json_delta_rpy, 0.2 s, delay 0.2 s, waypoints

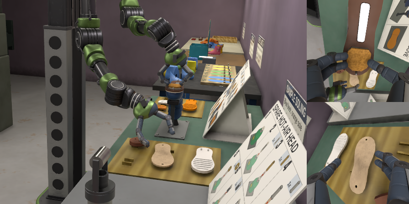R 466 -547 842, 57 -49 -67, -82 -44 -37, 81, tips 0 -50 146, 12 48 147, -12 48 147. L 476 -273 968, 3 0 -100, 100 3 3, 40, tips 0 29 129, 12 -28 131, -12 -29 131. Base. Camera 655 -1740 1305, -17 95 -27, 98 19 5

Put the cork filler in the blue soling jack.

{"right": {"thumb": {"thumb_x": 0.0, "thumb_y": -0.7, "thumb_z": 0.0}, "index": {"index_x": 0.0, "index_y": -0.4, "index_z": 0.0}, "middle": {"middle_x": 0.0, "middle_y": 0.8, "middle_z": 0.0}}, "left": {"position": {"x": -0.6, "y": -0.3, "z": -6.8}, "rotation": {"roll": -0.2, "pitch": 0.1, "yaw": 0.3}, "grip": 0.20, "thumb": {"thumb_x": 0.0, "thumb_y": -5.6, "thumb_z": -1.9}, "index": {"index_x": 0.0, "index_y": 4.2, "index_z": -1.1}, "middle": {"middle_x": 0.0, "middle_y": 3.6, "middle_z": -1.0}}, "base": {"forward": -0.2, "left": -0.1, "turn_left": 0.0}}
